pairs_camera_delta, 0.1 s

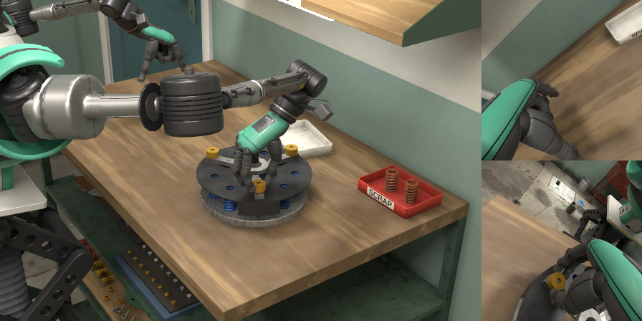R 35 42 1368, -1 88 47, -91 19 -37, 21, tips 14 27 124, 24 63 125, 6 63 125, -10 40 64, -21 39 58. L -193 -220 1737, 1 88 48, -83 27 -48, 72, tips 16 13 123, 15 -106 124, 6 -43 74, -10 -40 66, -22 -39 59. Base. Camera 796, 0 -87 -48

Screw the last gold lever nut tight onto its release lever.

R: position x=+0 y=+1 z=+0 rotation rx=-0.3 ry=+25.1 rz=+13.5 grip=-15 thumb thumb_x=+2 thumb_y=+13 thumb_z=-3 index index_x=-1 index_y=-6 index_z=-2 middle middle_x=+0 middle_y=-5 middle_z=-2 ring ring_x=+0 ring_y=+0 ring_z=-3 little little_x=+1 little_y=+1 little_z=-3 | L: position x=+0 y=+0 z=+0 grip=+1 thumb thumb_x=+0 thumb_y=+0 thumb_z=+0 index index_x=+0 index_y=+0 index_z=+0 middle middle_x=+0 middle_y=+0 middle_z=+0 ring ring_x=+0 ring_y=+0 ring_z=+0 little little_x=+0 little_y=+0 little_z=-1 | base forward=+0 left=+0 turn_left=+0.0
